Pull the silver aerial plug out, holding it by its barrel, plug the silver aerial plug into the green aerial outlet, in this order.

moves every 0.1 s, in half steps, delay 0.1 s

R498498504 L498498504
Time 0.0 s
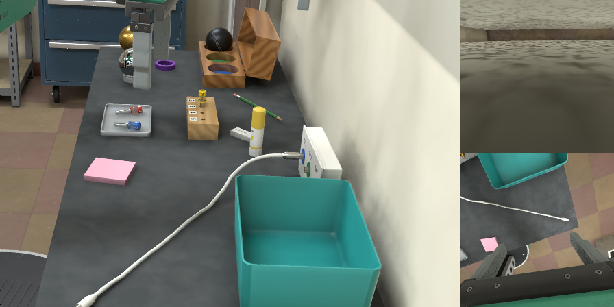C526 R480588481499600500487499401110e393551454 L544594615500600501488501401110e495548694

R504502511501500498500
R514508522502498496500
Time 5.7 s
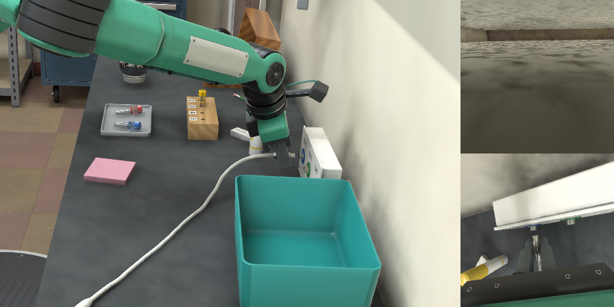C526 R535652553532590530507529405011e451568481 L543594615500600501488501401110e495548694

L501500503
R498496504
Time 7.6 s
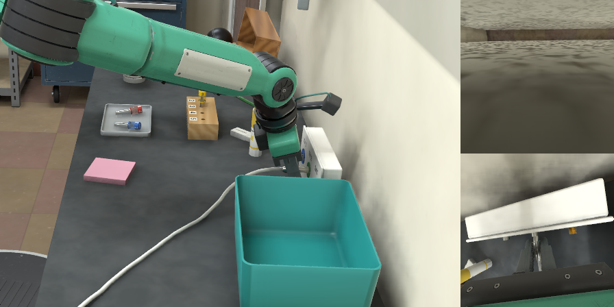C526 R539652540531590530507529405011e447570478 L544594615500600501488501401110e495548694

R505496502
hold
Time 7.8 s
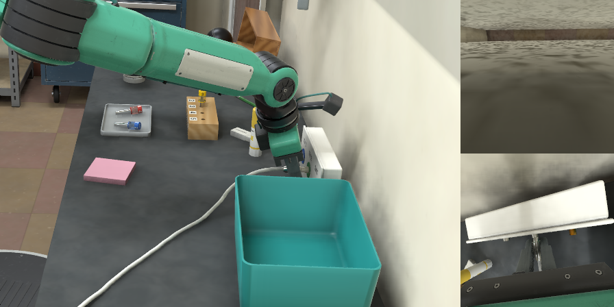C526 R539652540531590530507529405011e447570478 L544594615500600501488501401110e495548694

hold
R508496501
R508496501496500498500
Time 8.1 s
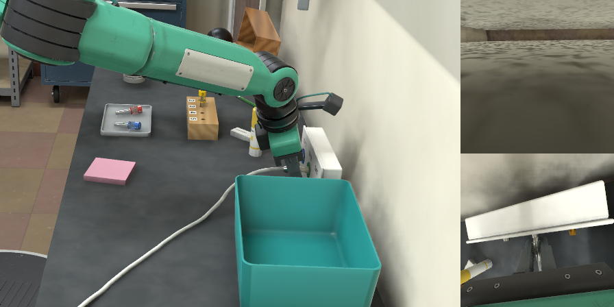C526 R539652540531590530507529405011e447570478 L544594615500600501488501401110e495548694

R508498501484500497500e524482520
R509498500471500496500
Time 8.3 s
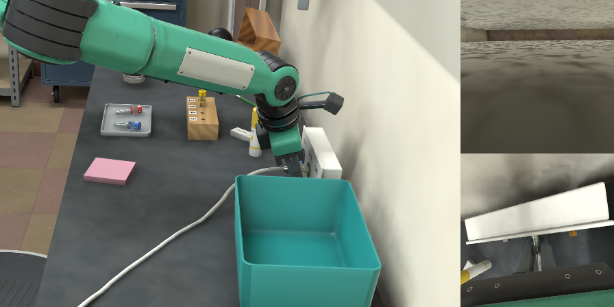C526 R539652540532592522507521403011e449568479 L543594615500600501488501401110e495548694

R509498500464500497500
R509498500464500497500
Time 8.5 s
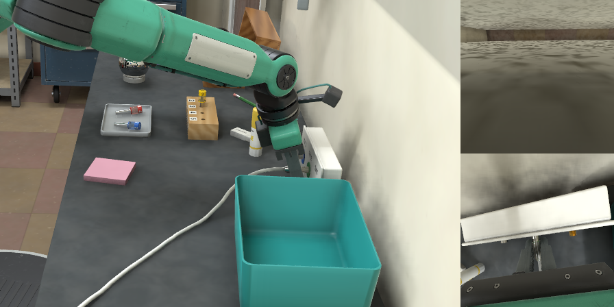C526 R539652539532594512507511401011e452564482 L544594615500600501488501401110e495548694

R509498500465500495500
R509500500465500495500
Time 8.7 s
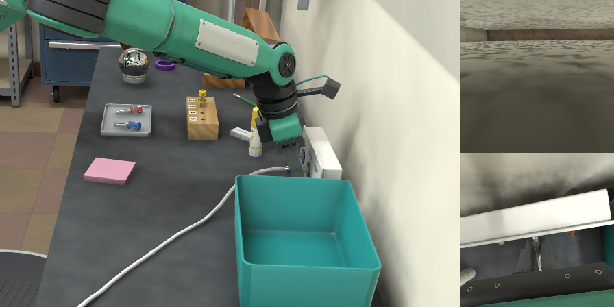C526 R540652539533594500507497400011e456561486 L544594615500600501488501401110e495548694

R509500500464498497500
R509500500464498497500
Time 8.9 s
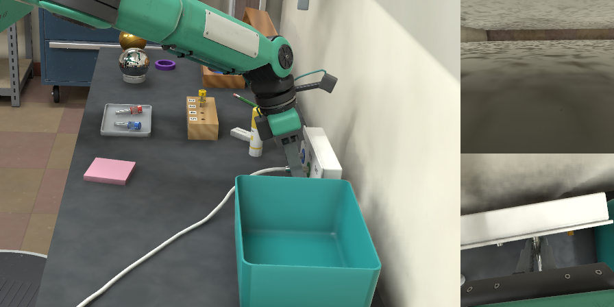C526 R540652538534593487507483402011e459559490 L544594615500600501488501401110e495548694

R509500500464500497500
R509500500466500498500
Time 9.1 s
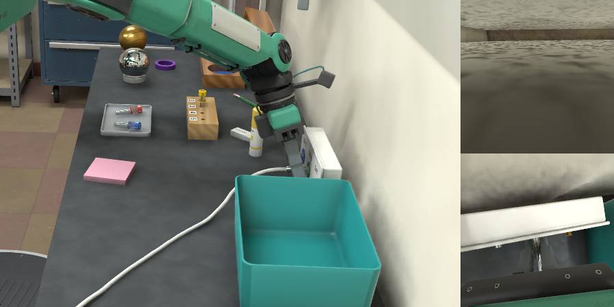C526 R540652538535590474506470405011e463558495 L544594615500600501488501401110e495548694

R511500500479498497500
R512500503
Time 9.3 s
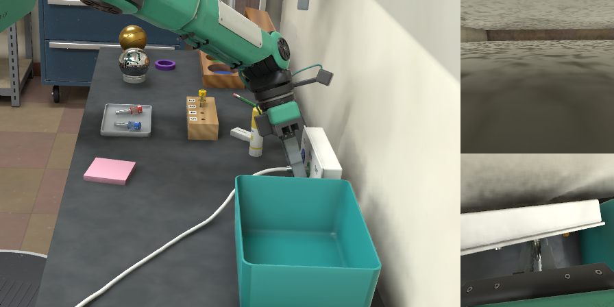C526 R541652538536587466506461408011e465557498 L544594615500600501488501401110e495548694

R512500503
hold
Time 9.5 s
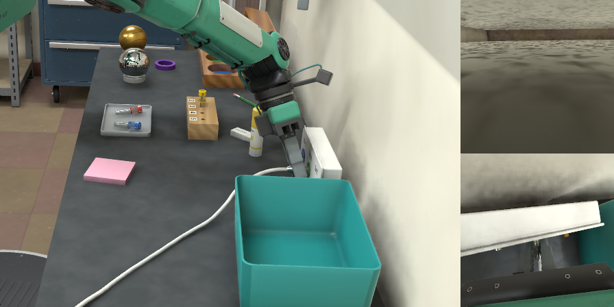C526 R541652538536587466507461408011e465557498 L543594615500600501488501401110e495548694

hold
R505500502
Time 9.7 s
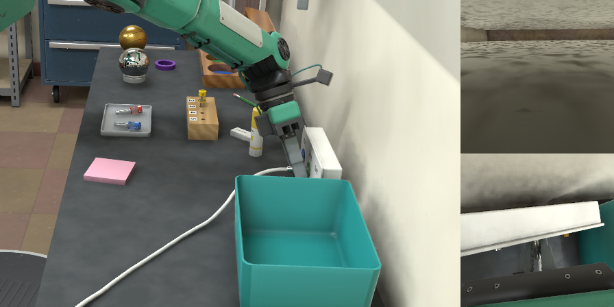C526 R541652538535587466507461408011e465557499 L543594615500600501488501401110e495548694

R501500503
R497500503
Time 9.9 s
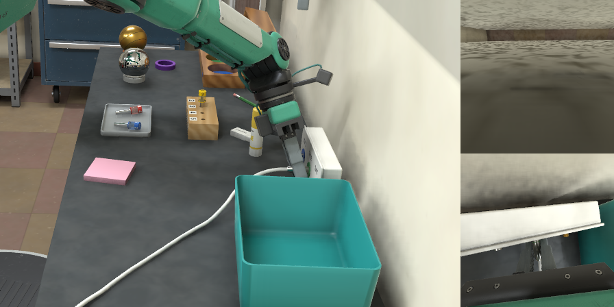C526 R541652538536587466507461408011e465557498 L544594615500600501488501401110e495548694

R494500504
R494500504
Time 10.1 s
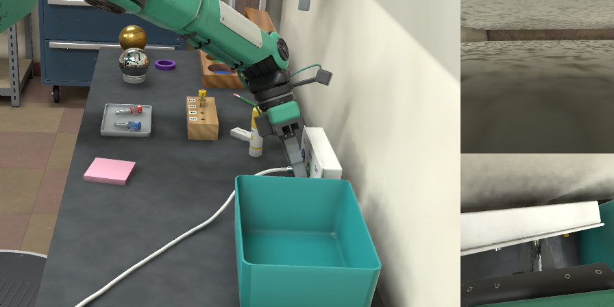C526 R541652538536587466506461408011e465557498 L544594615500600501488501401110e495548694

hold
L497496503
hold
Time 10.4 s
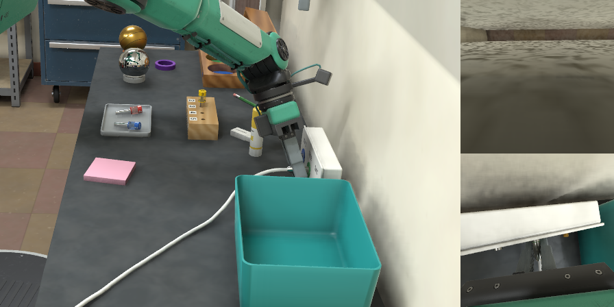C526 R541652538537587466506461408011e465557498 L544594615500600501488501401110e495548694

hold
R497500503
R498500504499500502519
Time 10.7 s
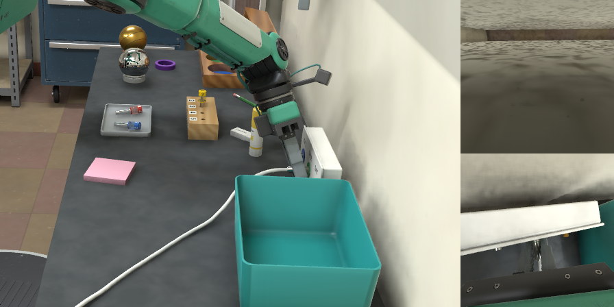C526 R541652538537587466506461408011e465557498 L544594615500600501488501401110e495548694

hold
hold
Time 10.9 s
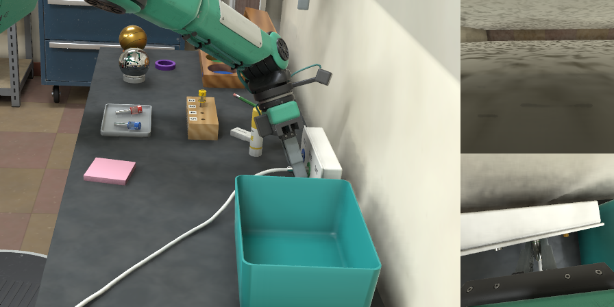C526 R541652538536587466507461408031e465557498 L544594615500600501488501401110e495548694

L497500501
R497496501
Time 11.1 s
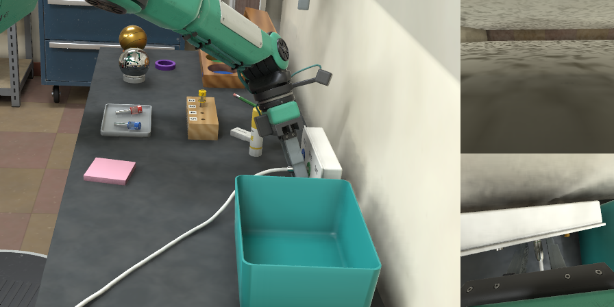C526 R541652538536587466507461408030e465557498 L544594615500600501488501401110e495548694

R493484506
R487472509
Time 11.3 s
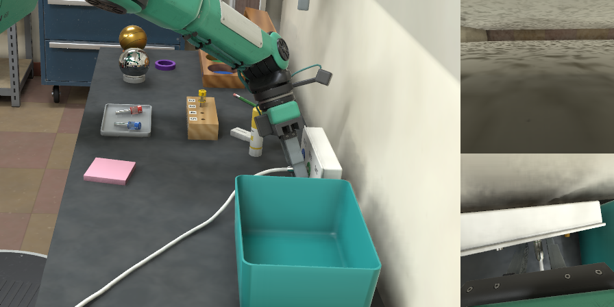C526 R540651538536587466507461408030e465557498 L544594615500600501488501401110e495548694

R480456515
R474440519500500500540
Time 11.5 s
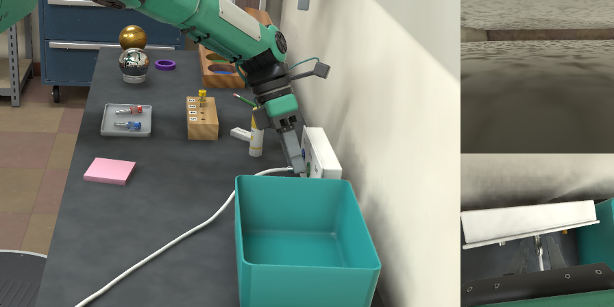C526 R538645540536587466507461408030e464554497 L544594615500600501488501401110e495548694

R467428516500500500540e487456490
R462424507500500500540e481452485
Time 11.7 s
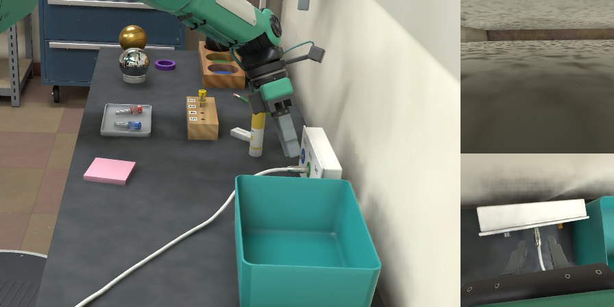C526 R534637542536587466507461408068e462549496 L544594615500600501488501401110e495548694

R463428503500500500540
R468438499500500500540
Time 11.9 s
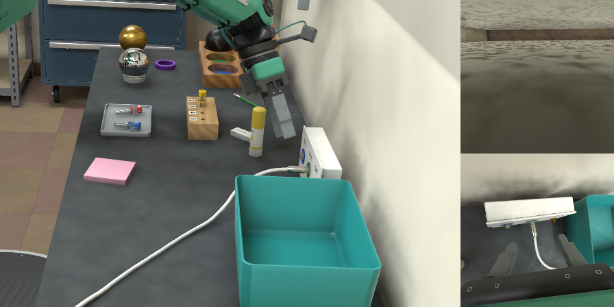C526 R530629542537587466507461408102e460544493 L544594615500600501488501401110e495548694

R477454498
R483470499
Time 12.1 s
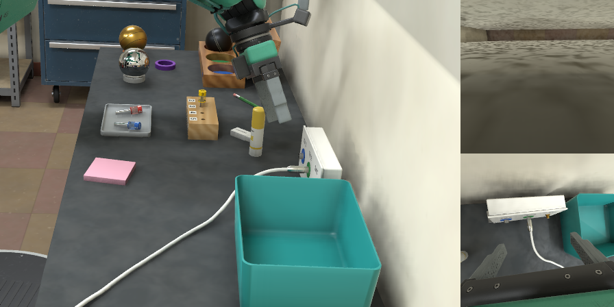C526 R529626542537587466507461408110e457541491 L544594615500600501488501401110e495548694

R491484500
hold
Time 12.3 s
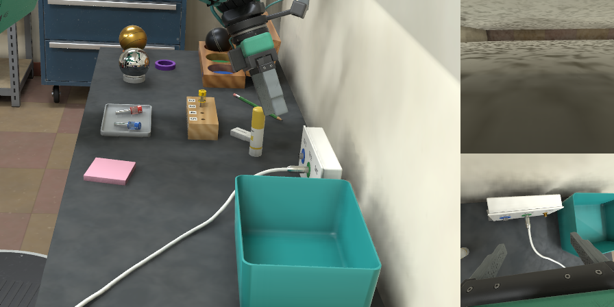C526 R528624541536587466507461408110e457540491 L544594615500600501488501401110e495548694

hold
hold
